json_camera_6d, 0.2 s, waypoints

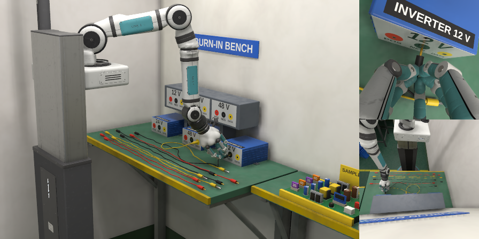R 189 156 2176, 55 73 40, 10 43 -90, 7, tips 0 -12 145, 10 -4 145, 7 8 145, -6 10 145, -11 -4 146. Base. Camera 752, 1 -97 -25
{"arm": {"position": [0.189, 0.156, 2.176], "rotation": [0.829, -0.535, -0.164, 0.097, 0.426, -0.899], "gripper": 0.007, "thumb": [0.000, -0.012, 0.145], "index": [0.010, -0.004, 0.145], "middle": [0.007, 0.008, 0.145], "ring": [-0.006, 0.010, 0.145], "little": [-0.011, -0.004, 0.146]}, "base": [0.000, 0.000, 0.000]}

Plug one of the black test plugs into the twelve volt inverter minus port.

{"arm": {"position": [0.200, 0.153, 2.186], "rotation": [0.804, -0.592, -0.058, 0.255, 0.431, -0.865], "gripper": 0.000, "thumb": [0.000, -0.010, 0.144], "index": [0.006, -0.002, 0.142], "middle": [0.004, 0.006, 0.143], "ring": [-0.004, 0.005, 0.142], "little": [-0.005, -0.002, 0.142]}, "base": [0.000, 0.000, 0.000]}
